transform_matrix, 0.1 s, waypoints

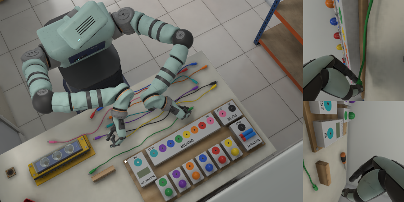R 631 -104 986, 5 -76 -65, 100 1 6, 9, tips 13 24 104, 13 55 105, 5 37 63. L 642 269 883, -4 78 -62, -99 -10 -6, 0, tips 13 -30 104, 13 -48 105, 5 -38 53. Base. Camera 1005 -112 2180, -34 18 -92, 50 87 -1
right matrix: 0.037 0.998 0.046 0.631 0.650 0.011 -0.760 -0.104 -0.759 0.058 -0.648 0.986; gripper: 0.009; thumb: 0.013 0.024 0.104; index: 0.013 0.055 0.105; middle: 0.005 0.037 0.063
left matrix: 0.111 -0.993 -0.040 0.642 -0.612 -0.100 0.785 0.269 -0.783 -0.062 -0.619 0.883; gripper: 0.000; thumb: 0.013 -0.030 0.104; index: 0.013 -0.048 0.105; middle: 0.005 -0.038 0.053
base: 0.000 0.000 0.000

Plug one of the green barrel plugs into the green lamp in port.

right matrix: 0.036 0.998 0.052 0.641 0.649 0.016 -0.760 -0.093 -0.760 0.061 -0.648 0.967; thumb: 0.013 0.023 0.105; index: 0.013 0.056 0.105
left matrix: 0.109 -0.993 -0.040 0.642 -0.610 -0.099 0.786 0.304 -0.785 -0.061 -0.617 0.883; thumb: 0.015 -0.050 0.096; index: 0.017 -0.030 0.096; middle: 0.005 -0.038 0.052
